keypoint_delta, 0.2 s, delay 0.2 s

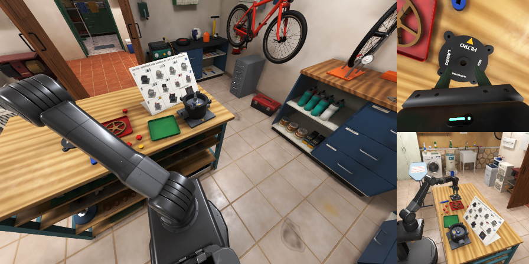R -682 514 483, 0 100 0, -54 0 -84, 54. Base. Camera 586, 0 74 67, 100 0 0

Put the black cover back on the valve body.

R499538500 B500500500
